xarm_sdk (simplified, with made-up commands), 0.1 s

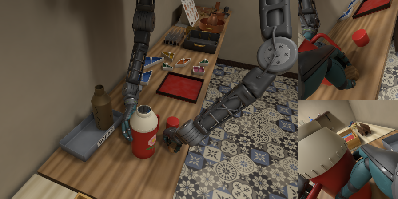R 393 82 107, -1 88 -48, 100 1 1, 96, tips 15 -14 122, 21 102 125, 5 100 126, -12 96 123. L 314 213 59, 1 0 -100, 28 96 1, 33, tips 15 -21 124, 23 -70 125, 6 -68 125, -10 -40 59. Base. Camera 815 550 802, -55 -55 -63, -72 70 3
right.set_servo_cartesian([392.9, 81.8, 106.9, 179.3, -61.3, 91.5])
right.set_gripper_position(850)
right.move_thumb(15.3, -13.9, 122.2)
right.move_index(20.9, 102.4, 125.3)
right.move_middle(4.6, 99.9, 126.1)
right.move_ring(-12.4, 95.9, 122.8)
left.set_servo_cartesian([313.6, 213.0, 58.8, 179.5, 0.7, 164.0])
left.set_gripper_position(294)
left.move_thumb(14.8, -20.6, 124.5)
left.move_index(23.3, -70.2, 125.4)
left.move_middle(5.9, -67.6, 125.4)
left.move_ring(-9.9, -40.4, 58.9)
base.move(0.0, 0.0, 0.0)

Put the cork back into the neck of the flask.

right.set_servo_cartesian([392.7, 81.9, 106.9, 178.9, -61.3, 91.8])
right.set_gripper_position(754)
right.move_thumb(12.6, 33.4, 123.3)
right.move_index(20.2, 68.0, 128.2)
right.move_middle(5.2, 78.9, 125.7)
right.move_ring(-12.2, 90.0, 123.4)
left.set_servo_cartesian([313.6, 212.9, 59.6, 179.6, 0.7, 163.9])
left.set_gripper_position(165)
left.move_thumb(15.9, -36.6, 121.2)
left.move_index(22.3, -61.5, 123.3)
left.move_middle(5.5, -60.5, 122.9)
left.move_ring(-9.9, -41.4, 56.9)
